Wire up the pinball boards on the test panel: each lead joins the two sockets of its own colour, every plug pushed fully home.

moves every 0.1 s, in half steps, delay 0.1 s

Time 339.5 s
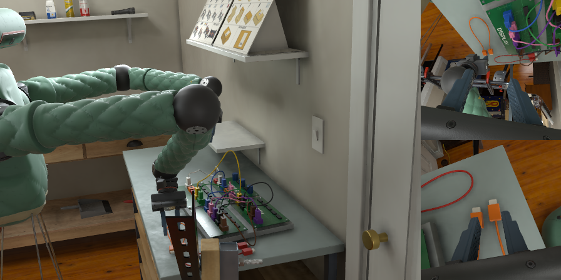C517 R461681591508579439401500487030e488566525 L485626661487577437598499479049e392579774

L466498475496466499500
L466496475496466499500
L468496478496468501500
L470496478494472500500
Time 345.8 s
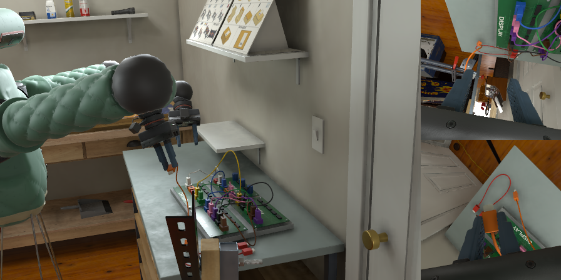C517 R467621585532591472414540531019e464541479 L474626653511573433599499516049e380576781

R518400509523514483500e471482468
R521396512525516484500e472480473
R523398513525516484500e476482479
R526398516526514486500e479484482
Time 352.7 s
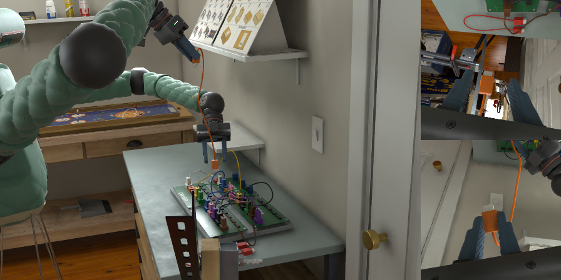C517 R489545596561578514451523584019e447525465 L499630616503571429600500504049e417582752

L495498483492502504495
L495498473490504503500
L495498466492502504496
L496498469
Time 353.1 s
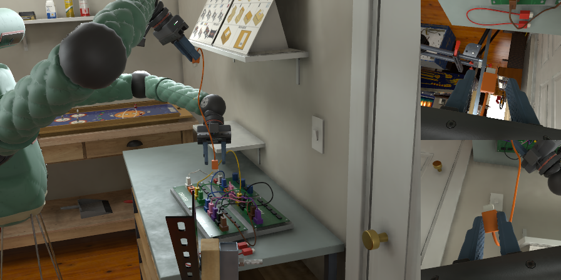C517 R489545596561578514451523584019e447525465 L498630611500567426600503502040e418585751

L497496480498500499496
L497496490
L497496497
hold
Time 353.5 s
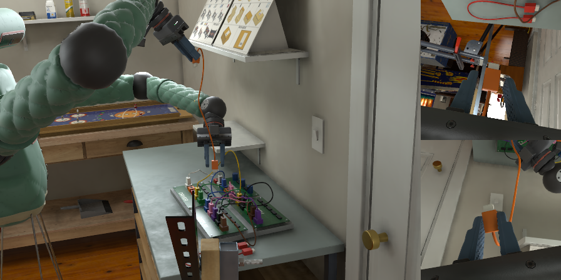C517 R489545596561578514450523584019e447525465 L498630607500566425600503502036e420586748

L497496501500500500464
hold
L497498501
hold
R494498504 L497496503
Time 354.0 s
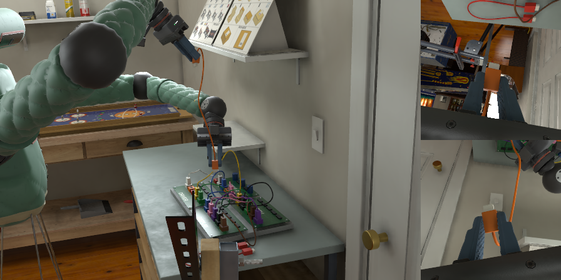C517 R489545596561578514451523584019e447525465 L499630607500566425600503502019e421586747

R493506514501502498500 L497496509501502498500
R489520526 L499498521503506499500
R483540547503502497500 L502498537505512498500
R480556563506502496500e536498547 L503498550508518496500
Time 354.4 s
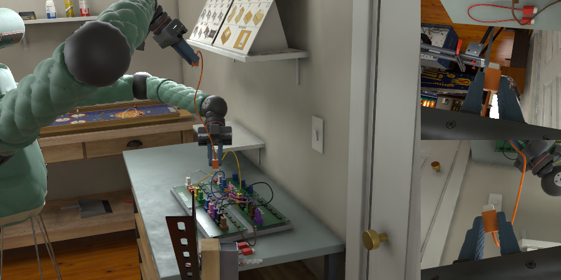C517 R488548599562577514452523585019e448525467 L499630609498567426600503499019e420586748

R478566573508502496500e540496559 L505498563508522495500
R475568574507502498500e546500568 L505498568510524495500
R475568574507502498500e550506573 L505498568510526495500
R474570572506504496500e552506580 L505498568510526495500
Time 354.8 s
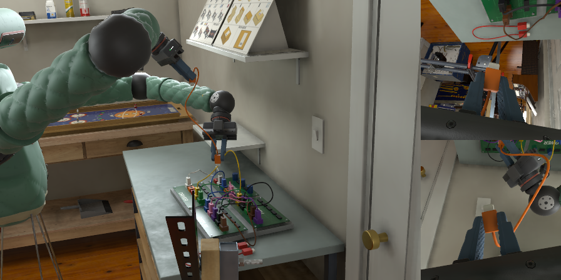C517 R484565617564575517455520587019e458522483 L501630625487573433598499480019e418586751

R474570573508504496500e550506586 L505498570508526496500
R475566574508502496500 L505496570507526498500
R475570574506502496500 L506496572507526498500
R475568574506502496500e548520596 L507498570505526498500
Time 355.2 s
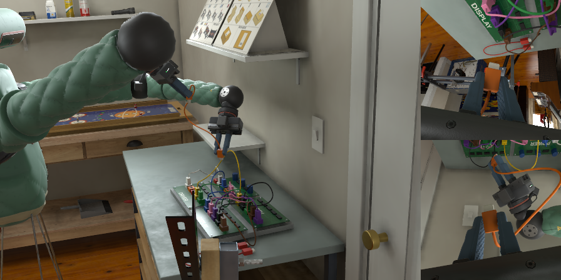C517 R479582633567572518458517589019e468523502 L503630641475577441592499460019e417585752

R475568574508502496500e544524597 L505498570504526499500
R476568572507502498500e541530600 L503498569504526499500
R475570574507504498500e540538606 L505496570503528499500
R475570576508504496500e538542607 L507496570502528501500
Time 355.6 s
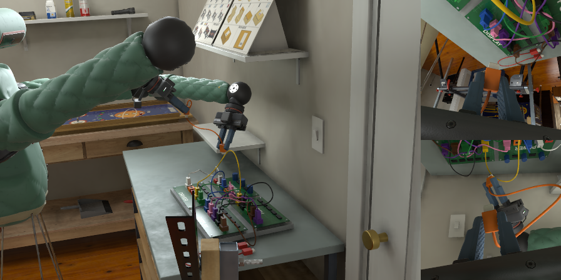C517 R475597649569570520460513591019e477527524 L505630656465578448582499443019e416585752

R475572574508502496500e532546605 L507498570502528501500
R476568572508502496500e527550601 L505500568502528501500
R474568572508502496500e524554600 L504508561501528503500
R476570572508502496500e519558600 L503520552501528504500
